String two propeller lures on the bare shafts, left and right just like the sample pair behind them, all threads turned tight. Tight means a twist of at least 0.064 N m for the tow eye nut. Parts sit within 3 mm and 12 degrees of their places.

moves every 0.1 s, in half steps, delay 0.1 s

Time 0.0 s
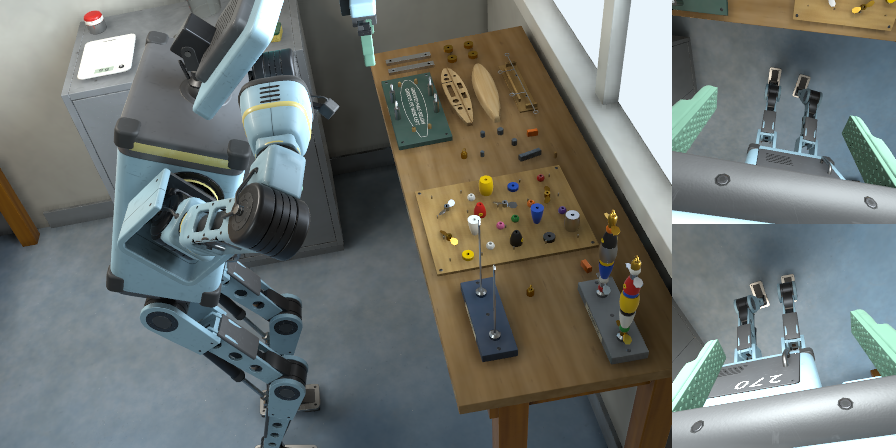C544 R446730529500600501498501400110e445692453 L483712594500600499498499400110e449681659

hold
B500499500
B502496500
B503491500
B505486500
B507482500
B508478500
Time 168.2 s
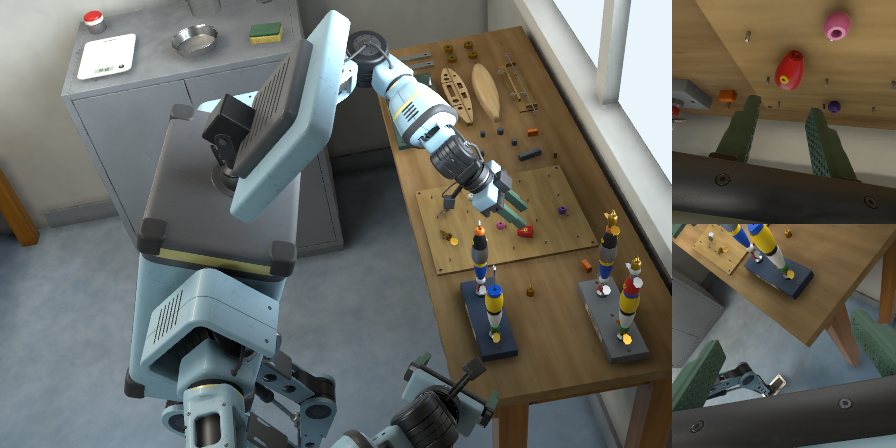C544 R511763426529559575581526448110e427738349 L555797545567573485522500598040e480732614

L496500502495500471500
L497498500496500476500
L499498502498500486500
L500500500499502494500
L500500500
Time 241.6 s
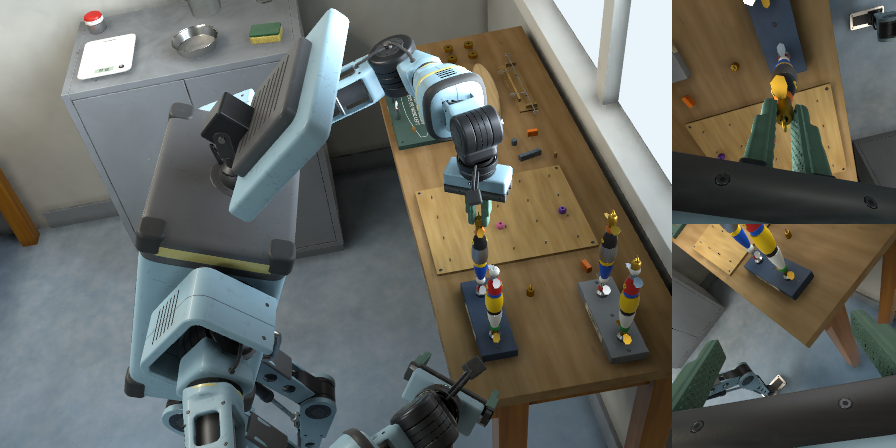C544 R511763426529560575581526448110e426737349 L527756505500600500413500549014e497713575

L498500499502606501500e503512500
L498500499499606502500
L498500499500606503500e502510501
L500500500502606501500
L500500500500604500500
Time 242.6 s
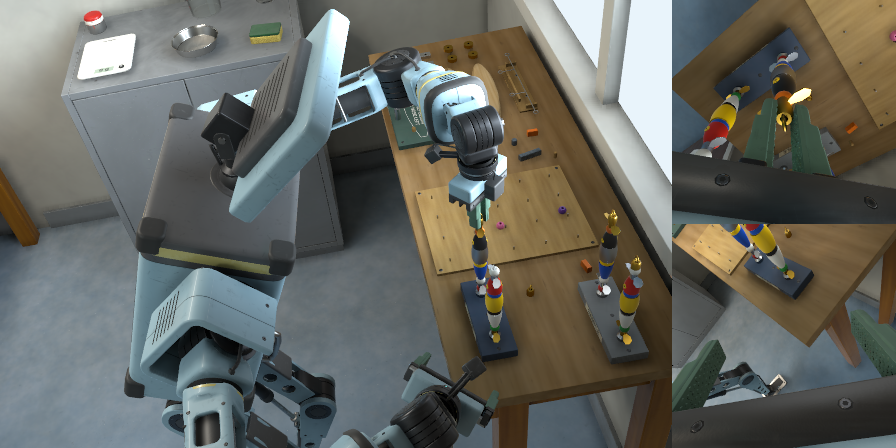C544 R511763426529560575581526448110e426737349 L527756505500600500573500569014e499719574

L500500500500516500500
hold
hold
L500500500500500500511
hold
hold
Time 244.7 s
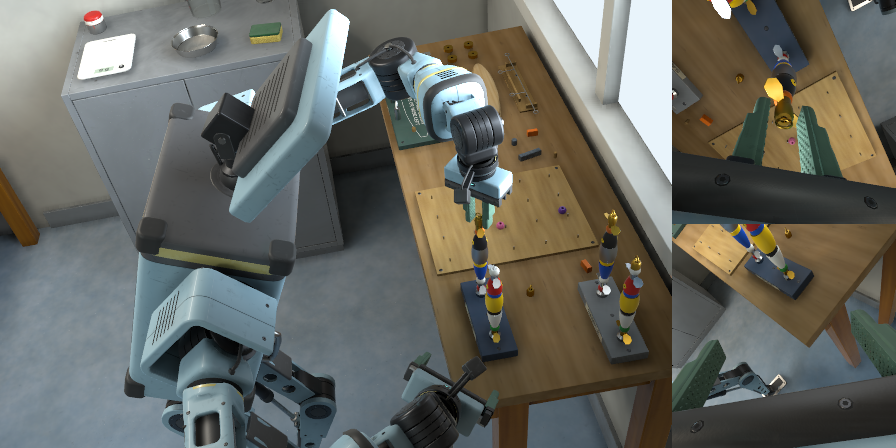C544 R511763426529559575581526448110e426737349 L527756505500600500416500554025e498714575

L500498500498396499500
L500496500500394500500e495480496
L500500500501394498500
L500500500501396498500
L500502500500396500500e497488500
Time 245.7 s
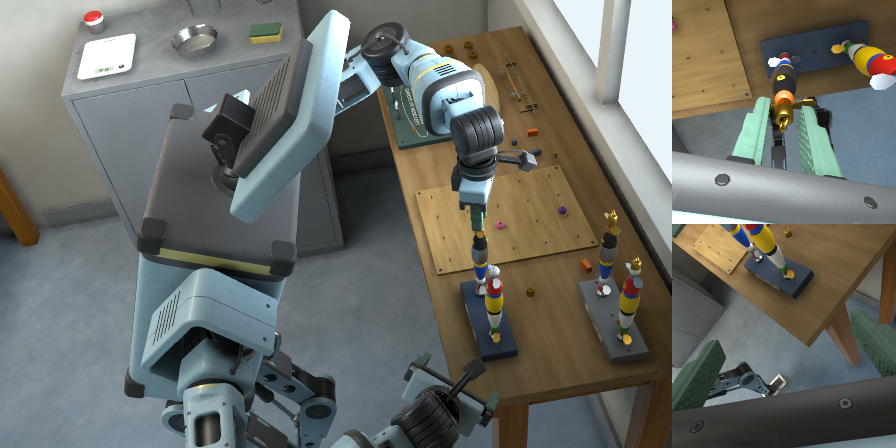C544 R511763426529560575581526448110e427738349 L527757505500600500479500402025e495705575

L500500500498396499500
L500500500498396499500e492480497
L500500500501396498500
L500498500501396498500e491476493
L500500500498402499500
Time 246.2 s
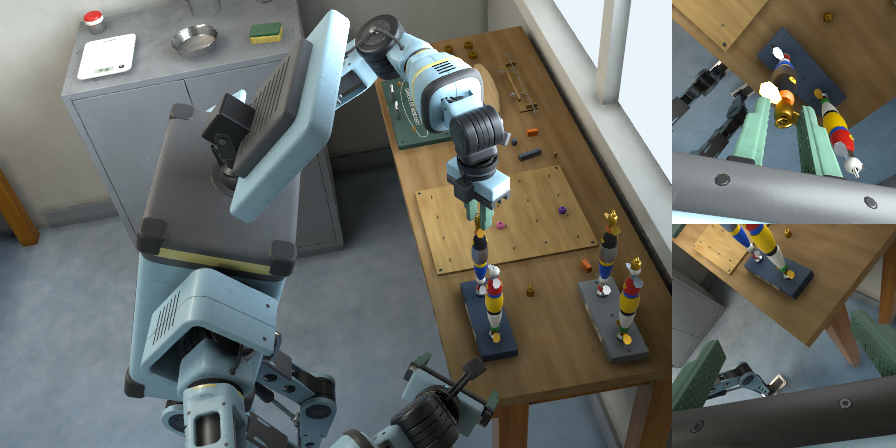C544 R511763426529560575581526448110e426738349 L527756505500600500569500428025e493700573

L500500500498416499500
L500502500500440500500e492486497
L500500500500472500500
hold
L500498500
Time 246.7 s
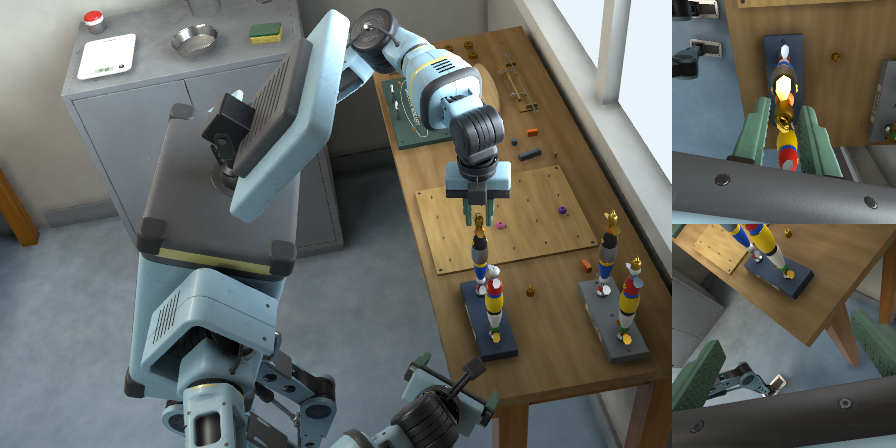C544 R511763426529560575581526448110e427738349 L527757505500600500599500484025e491696572

hold
L500500500500500500492
hold
L500500500500500500492
hold
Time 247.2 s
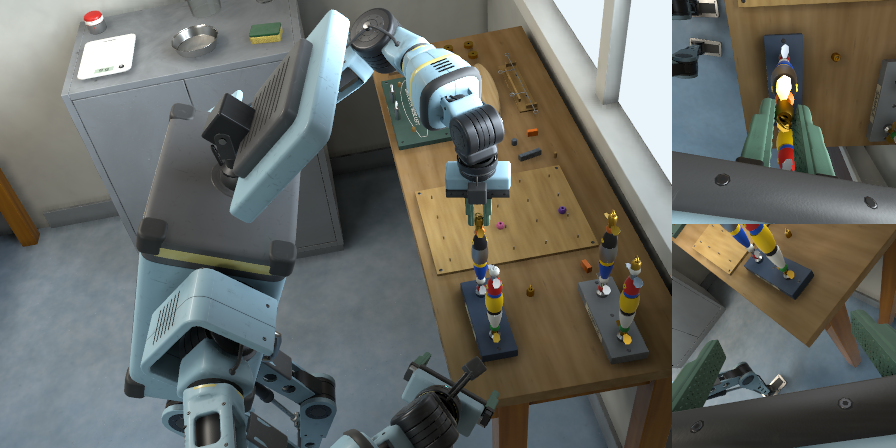C544 R511763426529560575581526448110e426738349 L526756504500600500599500484017e491696573

L500500500500500500494
hold
L500500500500512500494
L500500500500534500500
L500500500500560500500
L500500500500586500500e508516503
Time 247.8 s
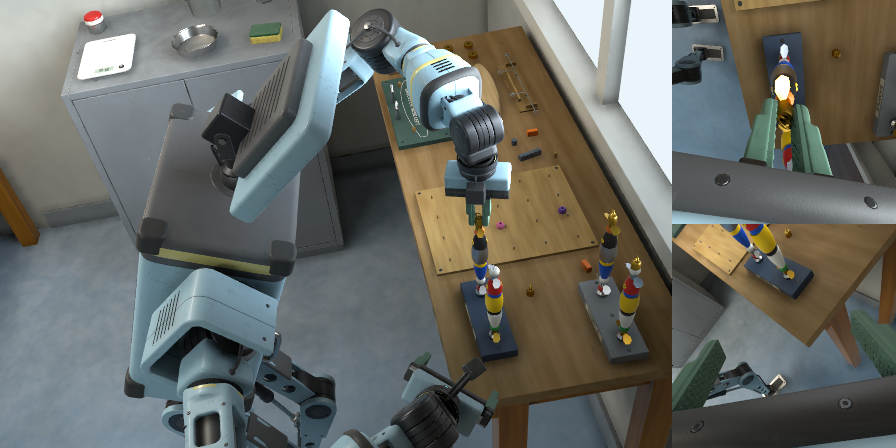C544 R511763426529560575581526448110e426738349 L527756505500600500596500473014e491697573

L500500500502600501500
L500502500502606501500
L500502500500606503500e509522505
L500502500500606503500
L500502500500608503500
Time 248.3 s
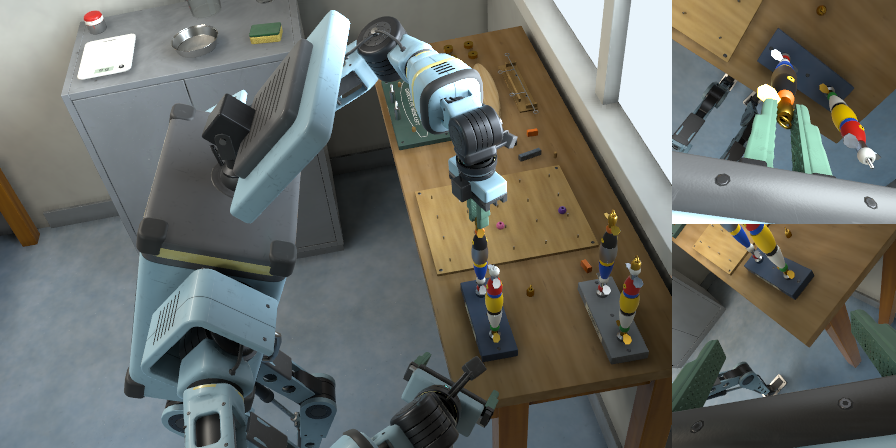C544 R511763426529560575581526448110e426738349 L526756505500600500539500408014e494702574

L501502498500608503500e506518502
L501502498500606503500
L501502498499606502500
L501502498499606502500e506516502
L501502498500608500500
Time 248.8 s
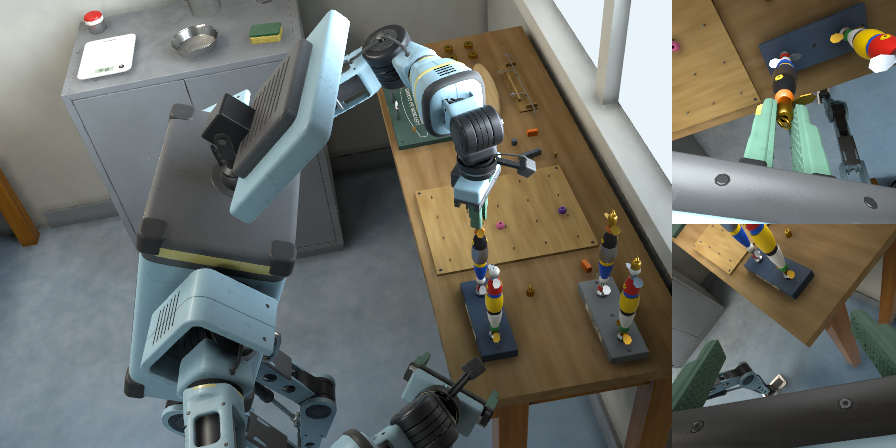C544 R511763426529560575581526448110e427738349 L527756505500600500445500417014e496708575

L501502498500608500500
L501502498500606503500e506518499
L500502497500606503500
L500502497500608500500e504512498
L500500497500608500500
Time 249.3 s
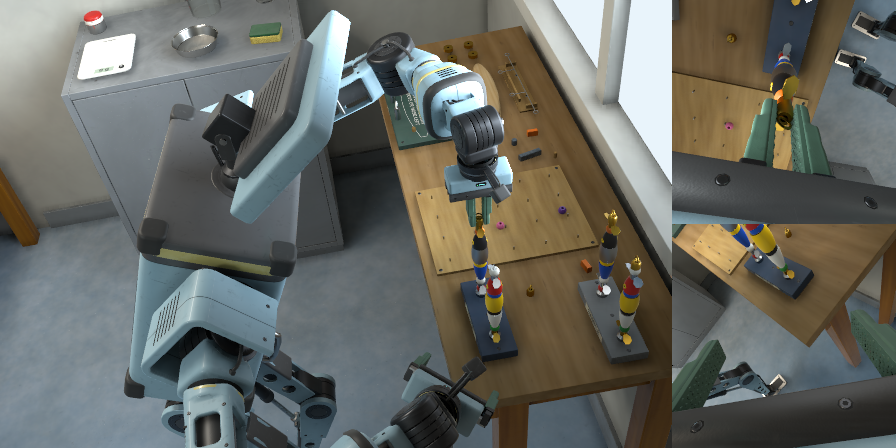C544 R511763426529560575581526448110e427738349 L527756505500600500400500500014e497712575

L500500497499608502500
L500500497500606503500e503512500
L498500499500606503500
L498500499499606502500
L498500499499608502500e503510500
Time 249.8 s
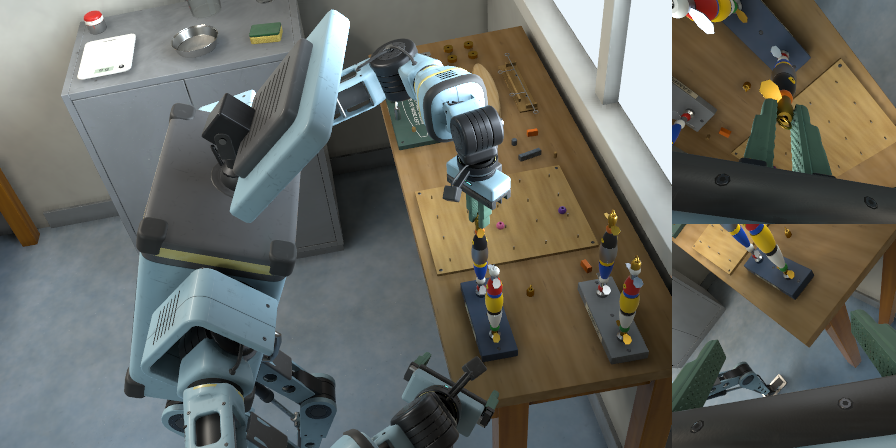C544 R511763426529560575581526448110e427738349 L527756505500600500445500584014e498715575

L500500500500610503500
L500500500502610501500
L500500500500600500500e502508497
L500500500499586502500
L500500500499562502500
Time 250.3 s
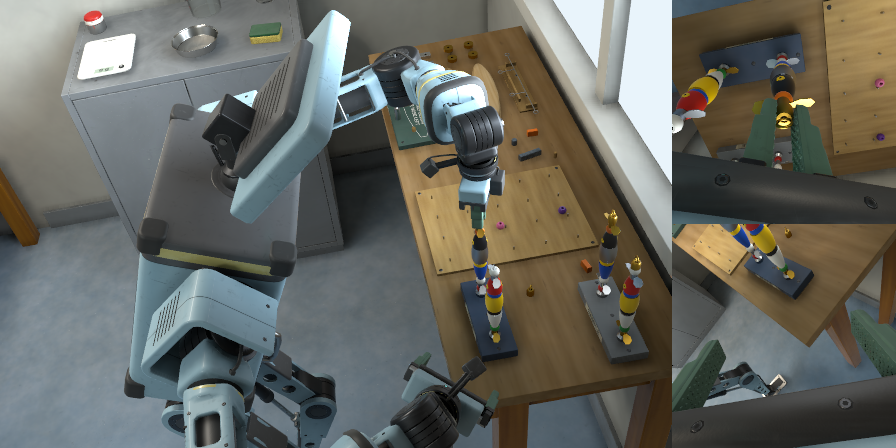C544 R511763426529560575581526448110e426738349 L527756505500600500538500593015e499718574

L500500500500532500500
hold
hold
L500500500500500500510
hold
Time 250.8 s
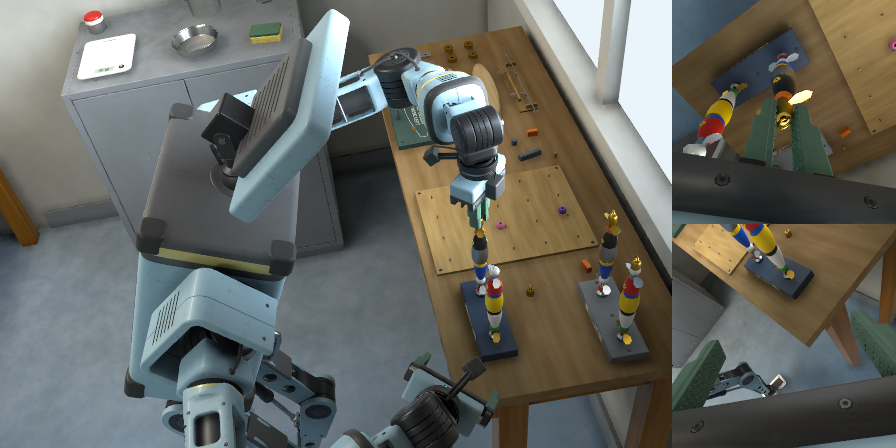C544 R511763426529560575581526448110e426737349 L527756505500600500562500578015e499719574

hold
hold
L500498500
L500476500
L501452498e492460494
L510448503502492501500e488446493
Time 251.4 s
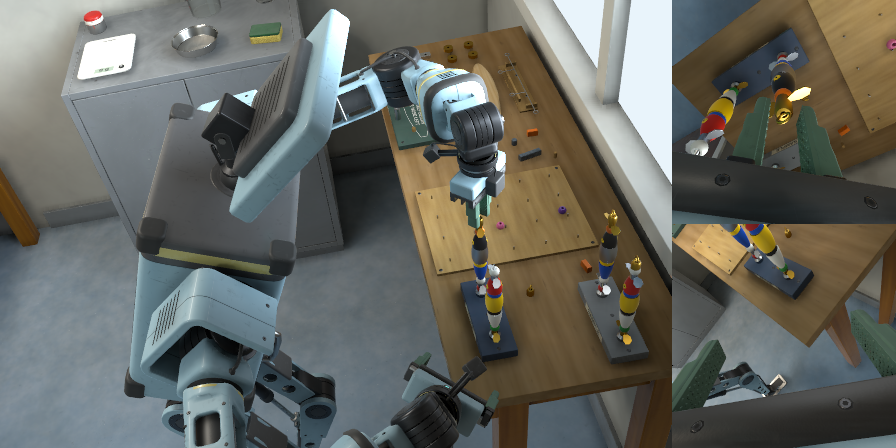C544 R511763426529560575581526448110e426737349 L527753505500600500562500578025e499719574

L518460509503482505500e492462488
L524482512504472508500e497480485
L527494511504468508500e499484482
L527508511503466510500e501488483
L522516507500466510500e502496488
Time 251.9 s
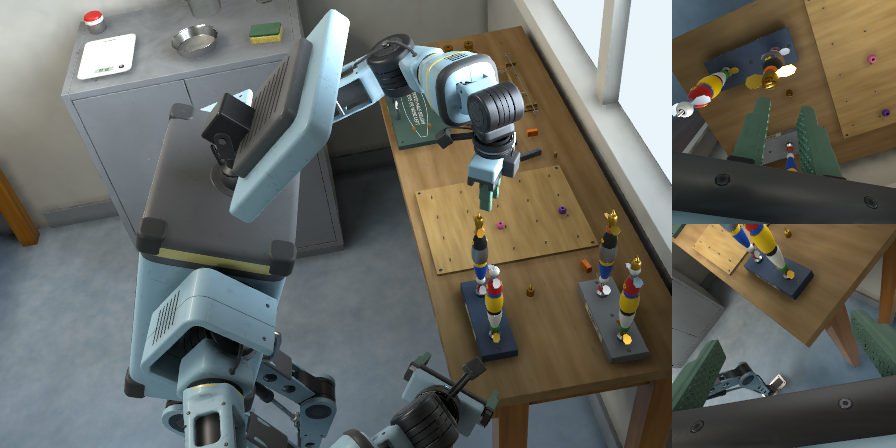C544 R511763426529560575581526448110e426737349 L532746507493600502544501590025e497709570

L516524505497466510500
L515530504494466511500
L512536504494466511500
L510536503494466511500
L510536500494466511500
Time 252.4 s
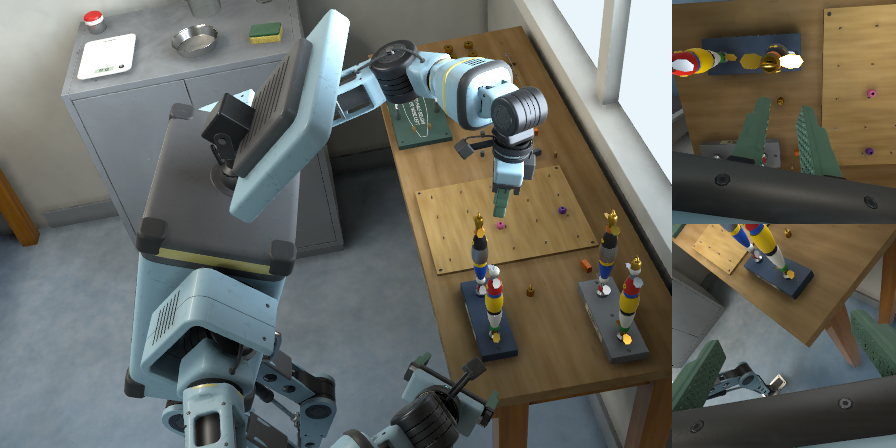C544 R511763426529560575581526448110e426737349 L537754508483598495513507599025e498713570

L510536500494466511500
L510536500494466511500e501518511
L512536502493466512500
L512534502493466509500
L512534502493466509500
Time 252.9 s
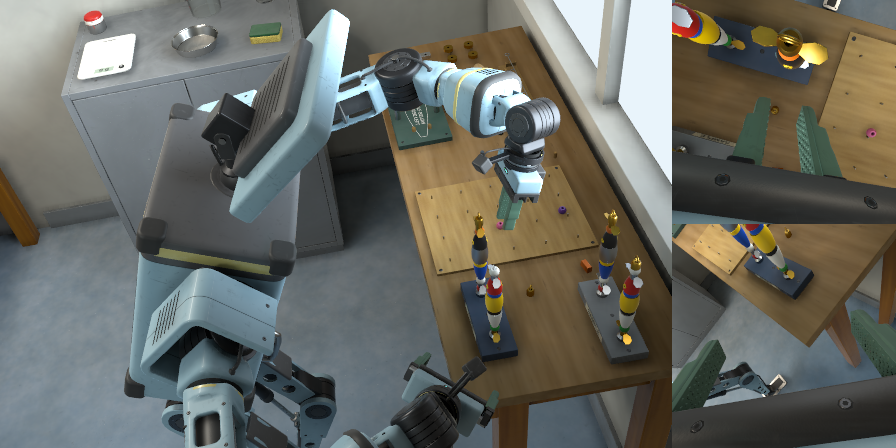C544 R511763426529560575581526448110e426738349 L540763508476596483481513597025e499719572

L512534502494466511500
L513534500493466512500
L513536500493466512500
L512536502494466511500
L512534502493466509500
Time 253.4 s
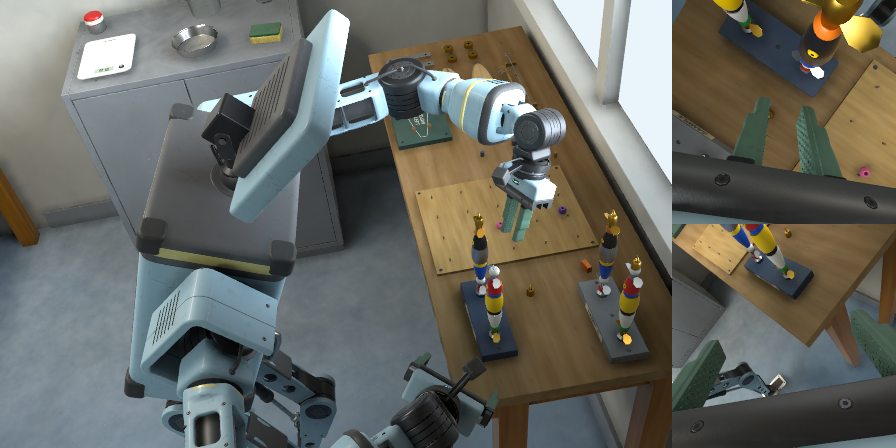C544 R511763426529560575581526448110e426738349 L543772508473591469450514585025e500727576

L513534500493466509500
L513536500494466511500
L513536500494466511500
L514534501494466511500
L514534501493466509500
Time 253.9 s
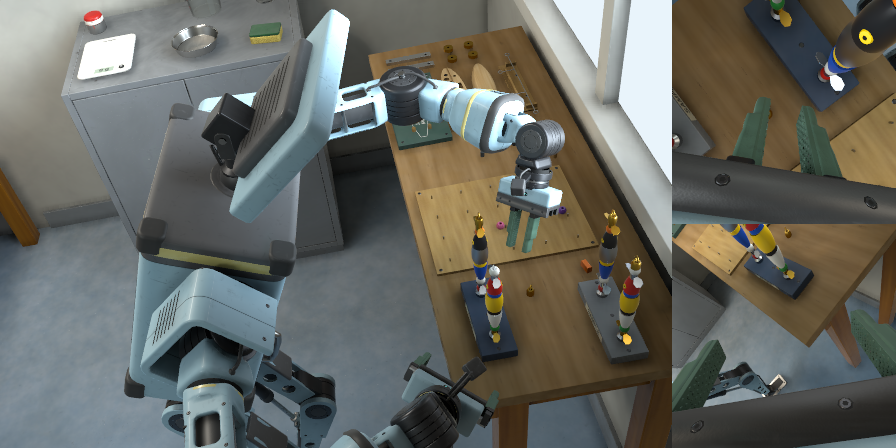C544 R511763426529560575581526448110e426737349 L546782509476587456424512564025e499735580

L514534501491466511500
L513534503493466512500
L514534501494466511500
L514536501494466511500e493518515
L513534503494468511500e493516515
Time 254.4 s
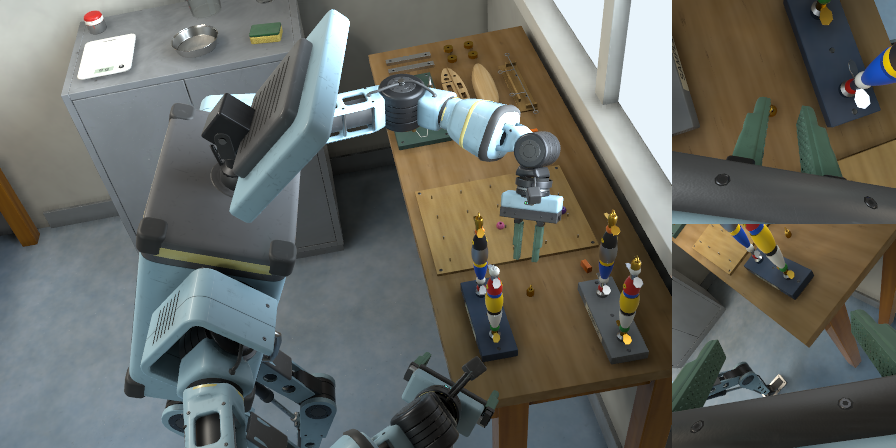C544 R511763426529560575581526448110e426737349 L550791509484581444407506536025e497742584

L513530503494472508500e496516512
L512524502495478506500
L507514501496484505500
L503508500498490503500
hold
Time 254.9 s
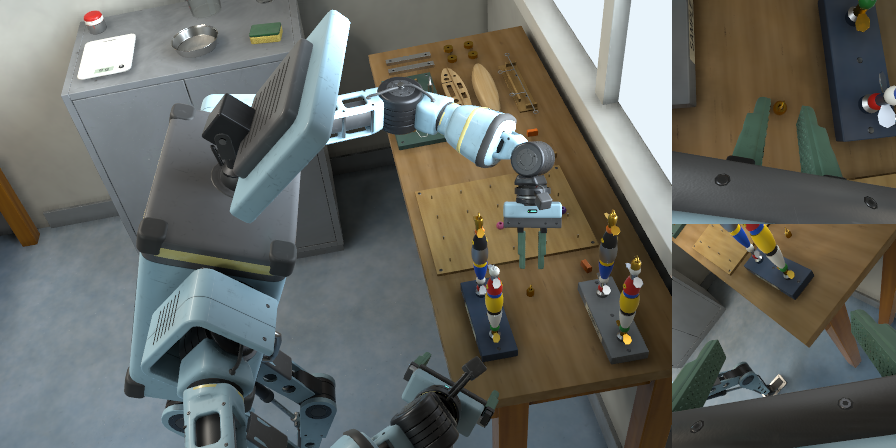C544 R511763426529560575581526448110e426738349 L553797509490578438401500515025e496746587

hold
hold
L498520486
L496542473
L494552475
L497546485
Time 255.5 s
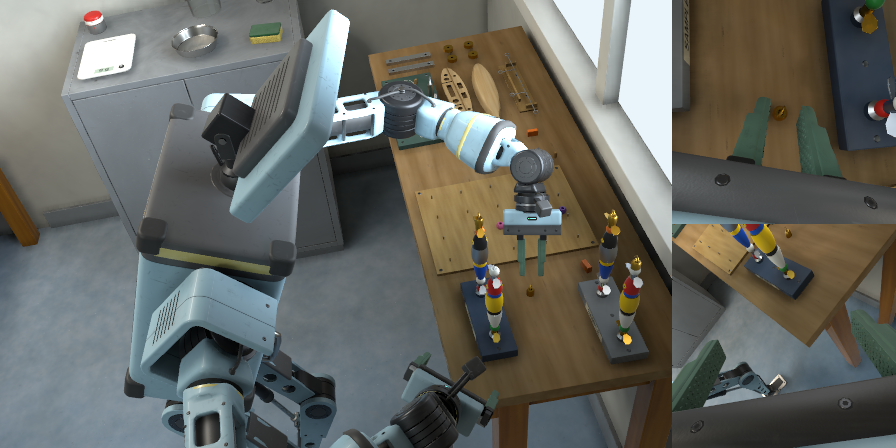C544 R511763426529560575581526448110e426738349 L553802506491577437401500515025e496748586

L498538493
L500532497
L500518500
hold
L500498500501500498500
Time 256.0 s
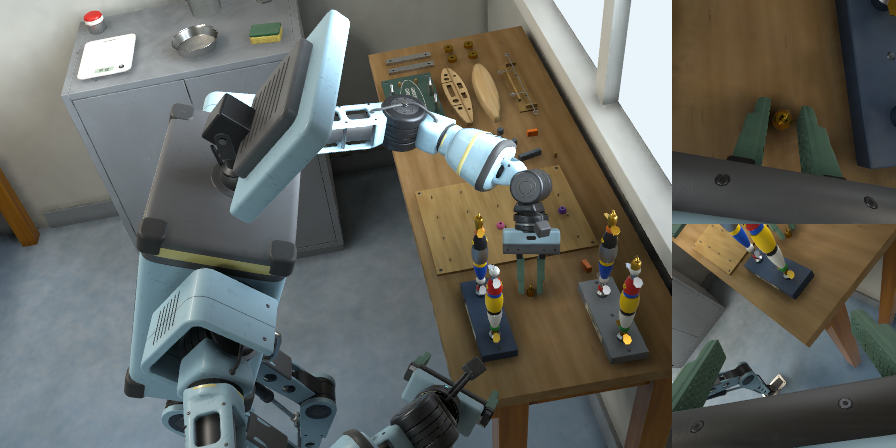C544 R511763426529560575581526448110e426738349 L552811504491577437401500515025e496754583

hold
L500500500
L500500500500500500495
hold
L500500500500500500495
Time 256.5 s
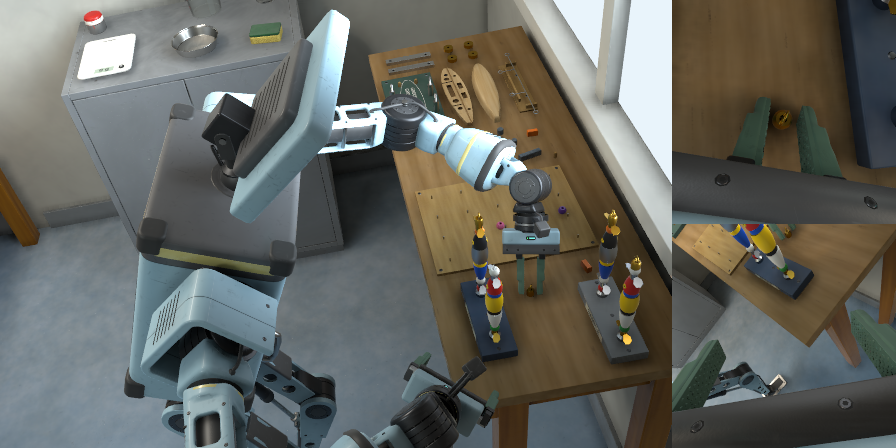C544 R511763426529560575581526448110e426738349 L552811504491578438401501515021e496754583

hold
L500500500500500500495
hold
L500496500
L500476500e503482502
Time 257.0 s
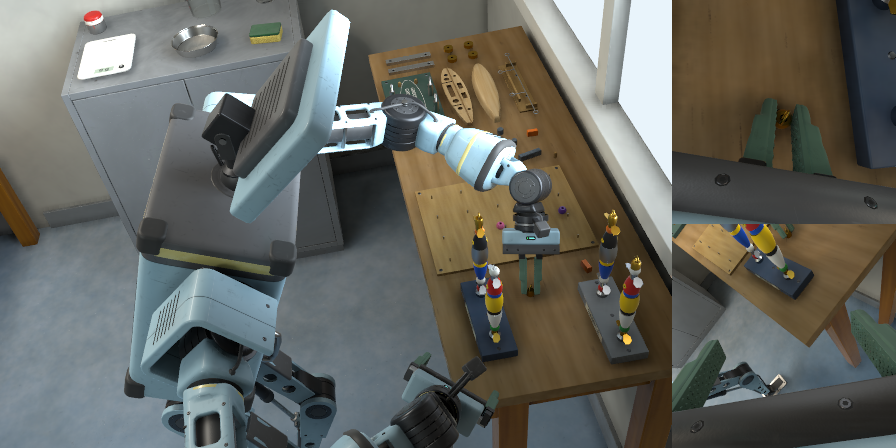C544 R511763426529560575581526448110e426738349 L552811504491578438401501515014e496754583

L501452498500500500495e504468508
L501428498e504460511
L500416500e503458512
L500400500e505450509
L498400496e502448507
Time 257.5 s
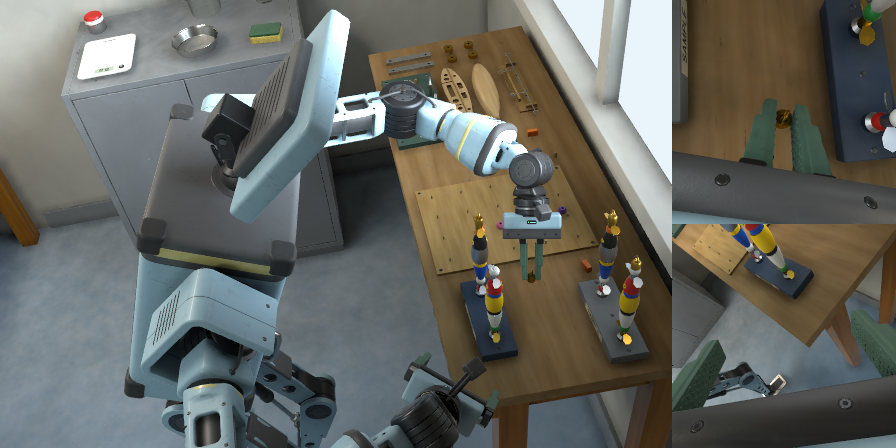C544 R511763426529559575581526448110e426738349 L552797504491578438401501515014e497745585

L495402491499496502500e499448507
L490410484499490502500
L488426480500478500500
L487442477500468500500
L486450476500464500500
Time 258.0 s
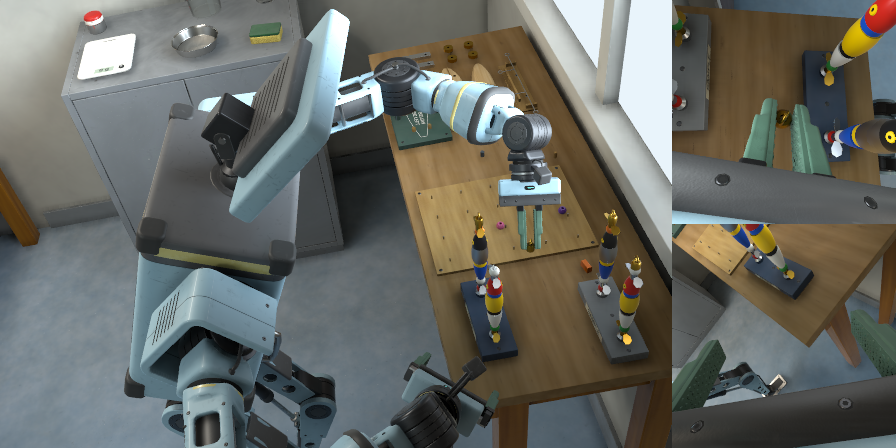C544 R511763426529560575581526448110e426737349 L550773501496578437400500506014e496732588

L484452475500464500500
L482452471498464499500e491444505
L481456469500464500500
L478458470500464500500
L477462468500464500500
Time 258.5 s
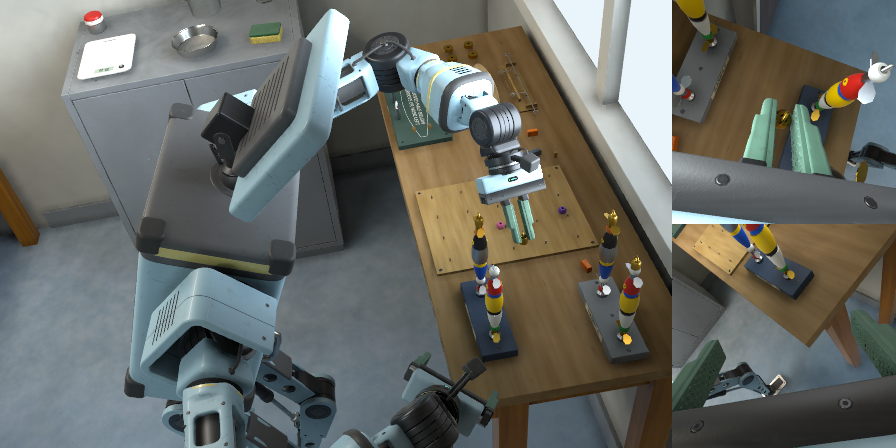C544 R511763426529559575581526448110e426737349 L545760494517578439404500473014e493719591

L476466466500464500500
L475472464500464500500
L472480462500464500500e493440461
L470486461500464500500e491438454
L470492463498464499500
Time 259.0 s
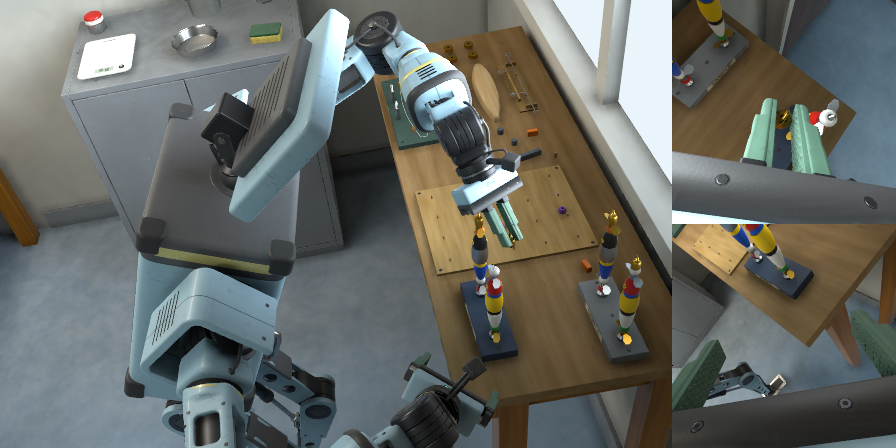C544 R511763426529560575581526448110e426737349 L538752485536578448418500443014e491704585

L472496465498468499500
L478498473500476500500
L484500482499482502500
L492500491
hold
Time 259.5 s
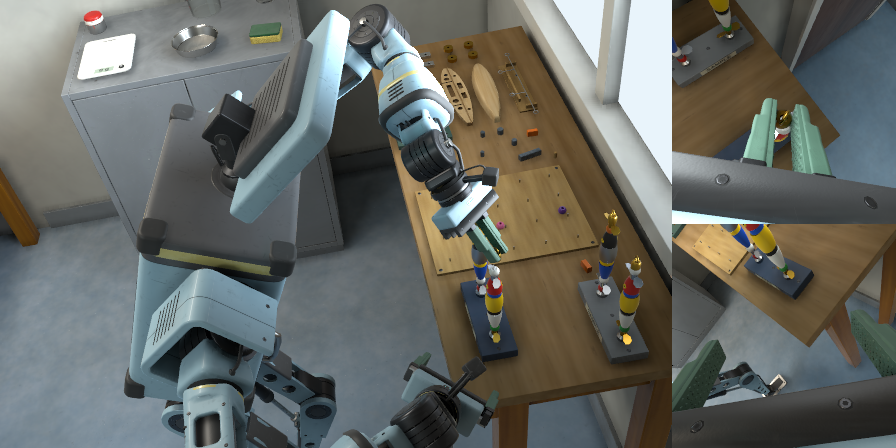C544 R511763426529560575581526448110e427738349 L531751477548578459435500424014e490694574

L500500500500500500500
hold
L500500500
L500502500
L497510500
L496520499
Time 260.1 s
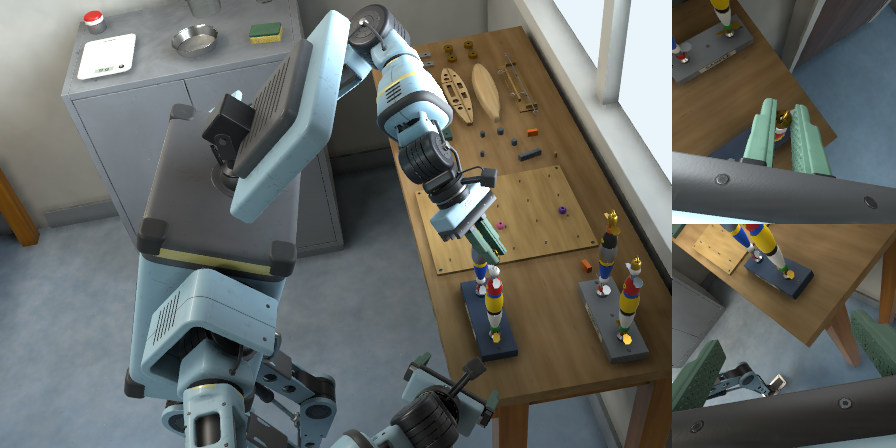C544 R511763426529560575581526448110e426738349 L531751476548578459435500424014e490694573

L497516498500506500500
L498508499500514500500
L500502500500522500500e500508516
L500502500500530500500
L500500500500534500500
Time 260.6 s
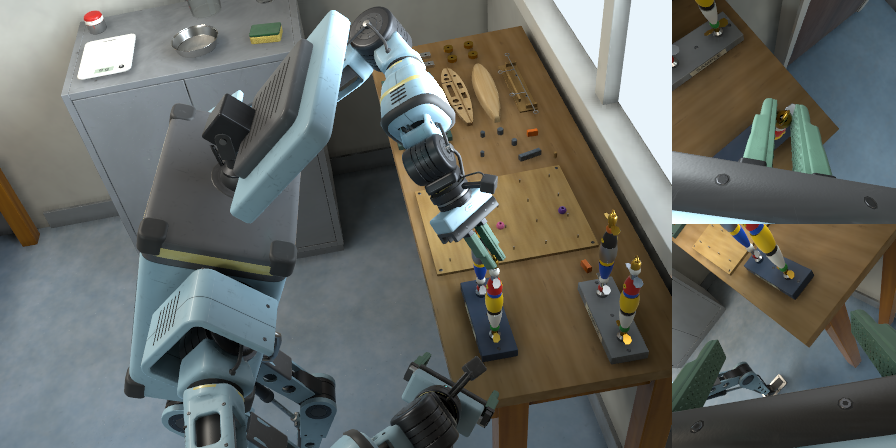C544 R511763426529560575581526448110e426738349 L530754476543578454426500432014e491696575

L498500499499532502500
L500500500502528501500
L498502499500522500500
L498506499500514500500
L500508500
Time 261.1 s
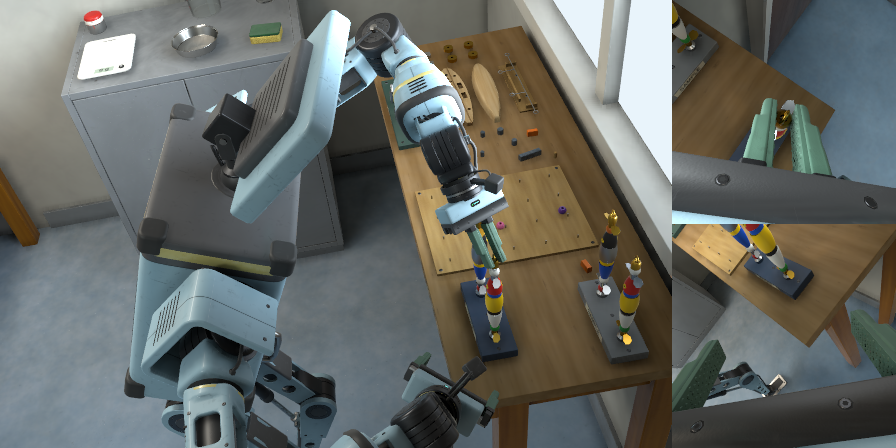C544 R511763426529560575581526448110e426738349 L530754476530578445412500453014e493703580

L500506500
hold
hold
L500504500500500500511
hold
hold
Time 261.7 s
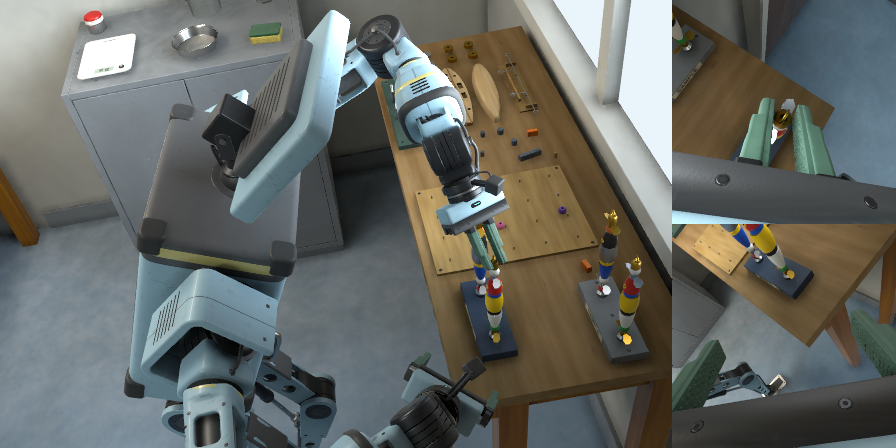C544 R511763426529560575581526448110e426738349 L530755476529578444411500454024e493704580

hold
L500500500508500503500
L500500500520500511500
L500500500529500515500
L500500500532500518500e505478440
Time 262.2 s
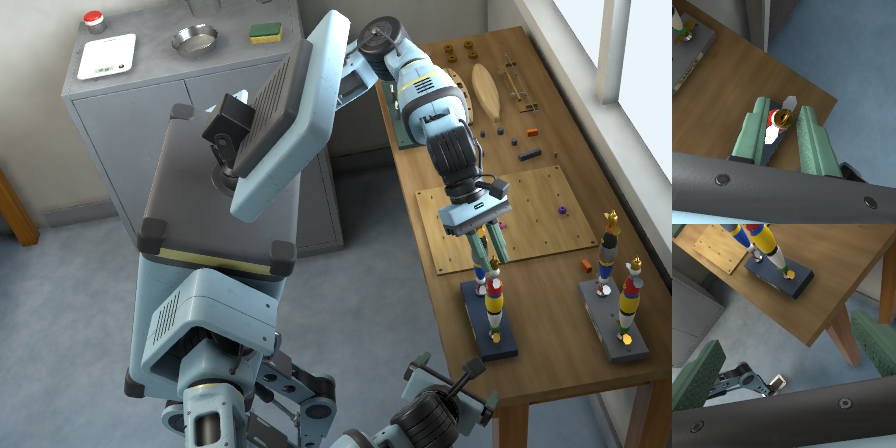C544 R511763426529560575581526448110e427738349 L530756476525584452411500454025e494704577

L499500502533500516500
L498502503533500516500
L498504503532500518500
L500502503532498518500
L500502503532498518500
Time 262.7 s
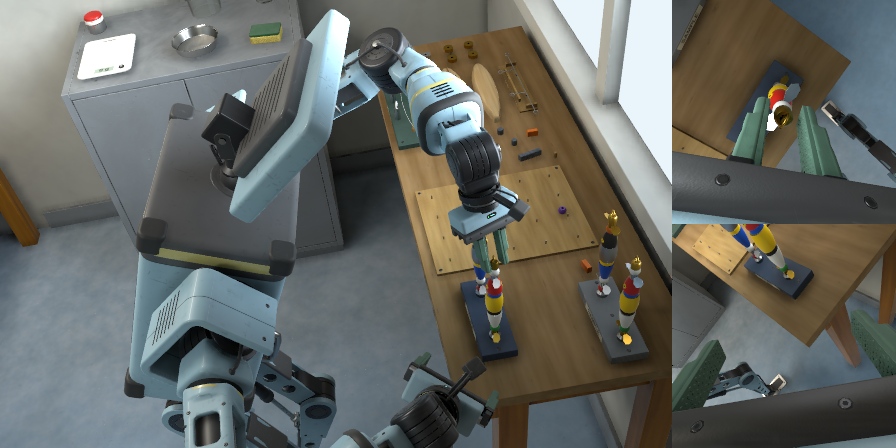C544 R511763426529560575581526448110e427738349 L530756477510597479411500454025e495700561

L499502502533500516500
L499500502526488513500
L497500500512466507500e492492465
L499500502502440501500
L502500501498416499500
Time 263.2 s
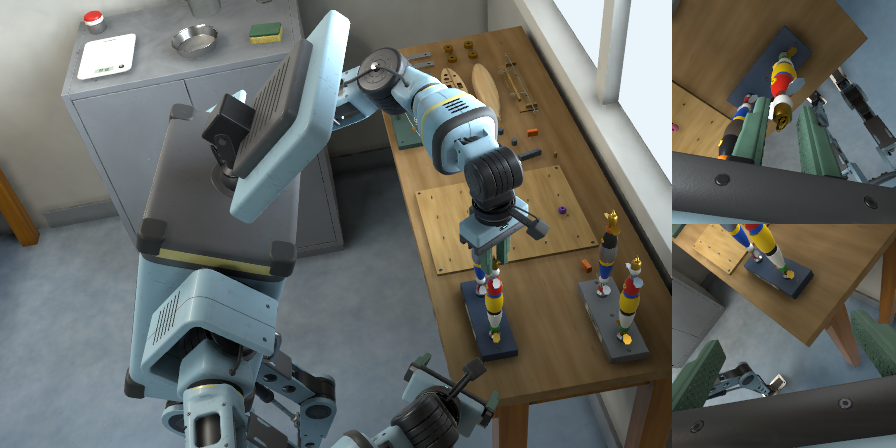C544 R511763426529560575581526448110e427738349 L530756477500600501420500439025e494700545

L502500501498402499500e492482491
L501500498500398497500
L498498499500398497500
L500500500498398499500e488480493
L502498501498396499500
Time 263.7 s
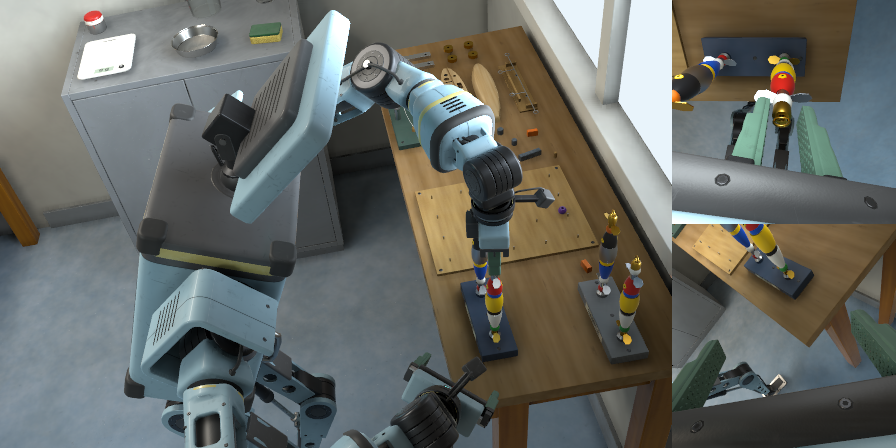C544 R511763426529559575581526448110e427738349 L529756477500600500498500400025e491696543

L502498501500396500500
L500502500500398500500
L500502500498398499500
L500500500498406499500e499498502
L500498500498418499500
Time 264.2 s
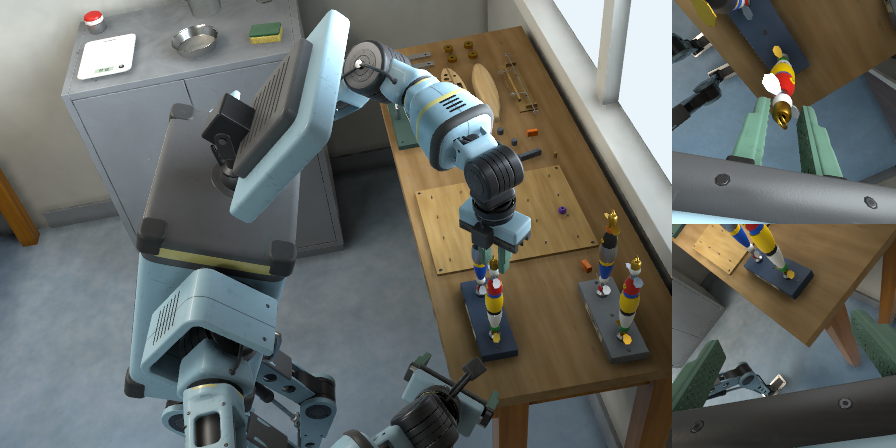C544 R511763426529560575581526448110e426738349 L530756477500600500580500440025e489692541

L500500500500444500500
L500498500500474500500
hold
hold
L500500500501500498492
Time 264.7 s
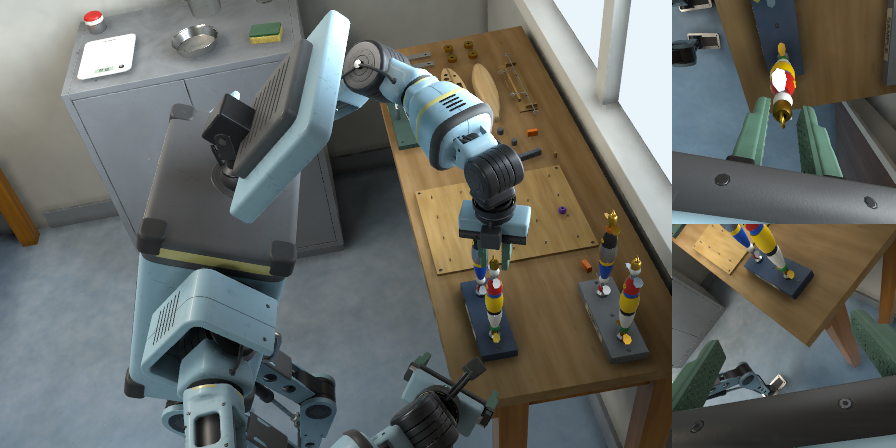C544 R511763426529560575581526448110e426738349 L530756477500600500595500470025e488692541

hold
L500500500500500500492
hold
hold
hold
L503500500500504500494
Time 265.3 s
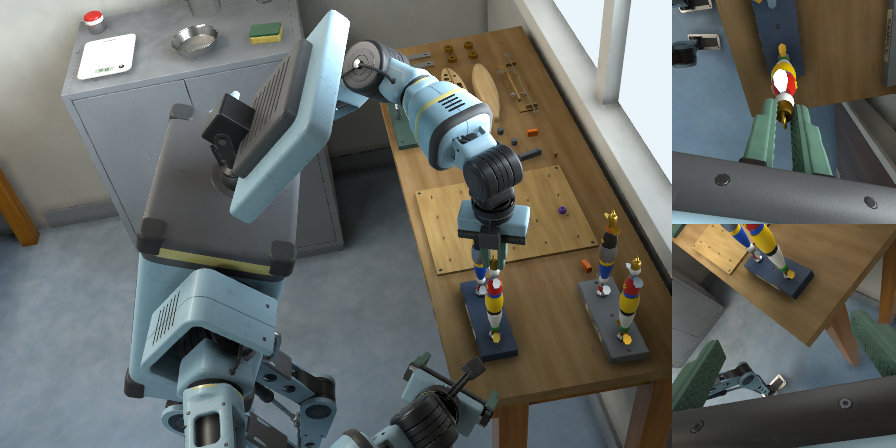C544 R510763426529560575581526448110e426738349 L529756477500600500595500470014e488692541

L501500498500524500500
L500500500500550500500
L500502500500578500500
L500502500500598500500
L500502500500606503500e513520510
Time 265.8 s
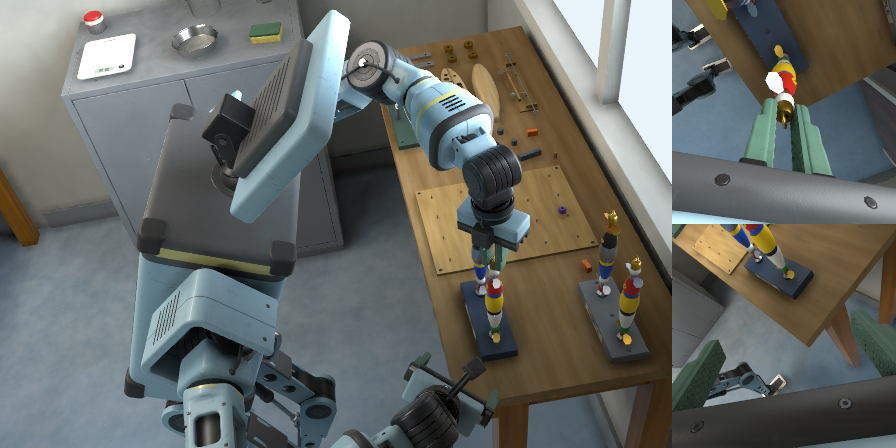C544 R511763426529560575581526448110e426738349 L529756477501600500574500432014e490694543

L500502500500606503500
L500502500502608501500
L500502500502608501500e510518503
L500502497500606503500
L500502497500608503500
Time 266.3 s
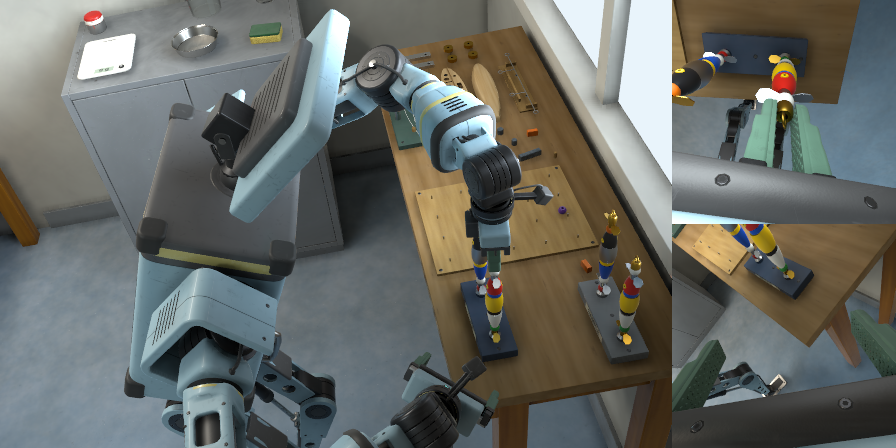C544 R511763426529560575581526448110e426738349 L529756477500600500484500401014e493699545

L500502497502608501500e509520502
L500502497502608501500
L500502497500608503500e506516502
L500502497500608503500
L500502497499608502500e507514501
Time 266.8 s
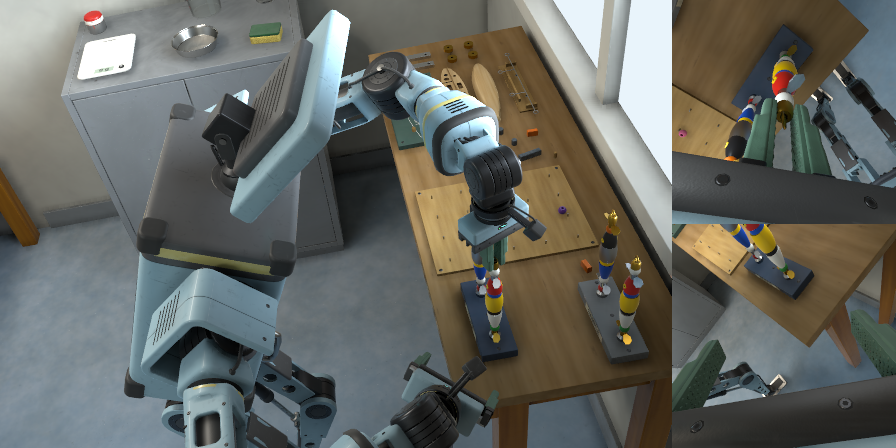C544 R511763426529560575581526448110e427738349 L529756477500600501409500460014e495704546

L500502497499608502500
L498502496499608502500
L498504496500608503500e504514501
L498504496502606501500
L498504496502606501500
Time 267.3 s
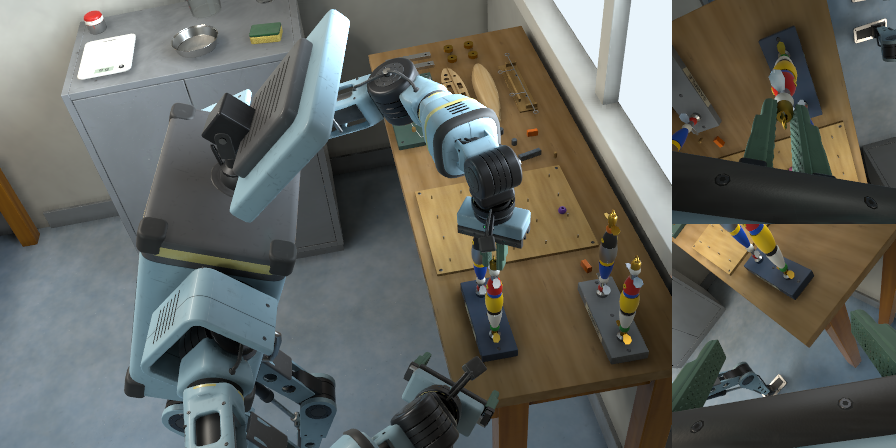C544 R511763426529560575581526448110e427738349 L530756477500600500416500555014e497708547

L497504498500608503500e504514501
L497504498500608503500
L497504498500608503500e504512498
L497504498500608503500
L497504498500608503500e503510500
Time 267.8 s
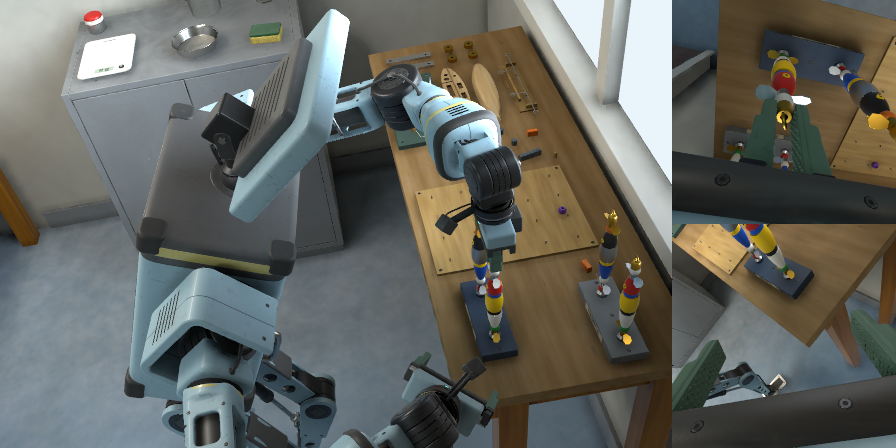C544 R511763426529560575581526448110e426737349 L530756477501600500500500600014e498711547

L497504498500606503500
L497504498500594503500
L497504498500574503500
L497504498500542503500
hold
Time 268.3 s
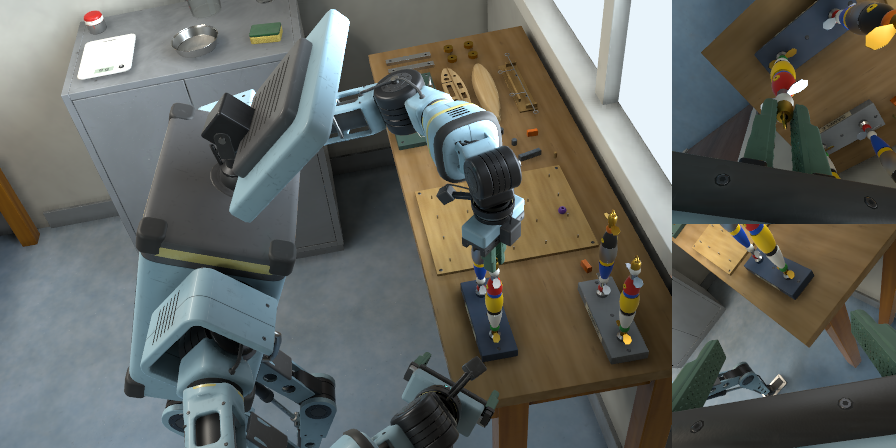C544 R511763426529560575581526448110e426737349 L530756477500600500572500569014e499714547

hold
L497504498500500500500
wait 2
L497504498500500500511
Le500494497
hold
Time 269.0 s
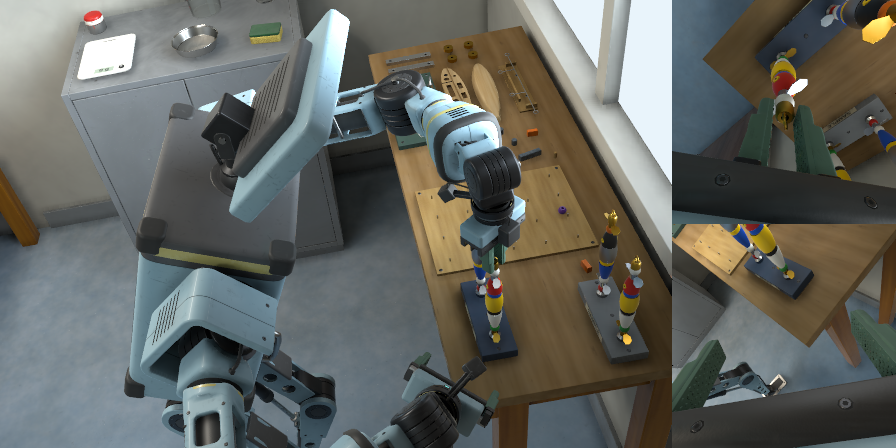C544 R511763426529560575581526448110e426737349 L529757477500600500575500566025e499715547

hold
L500500500500494500500
L500500500500476500500
L500500500500452500500
L500500500500426500500e497492500
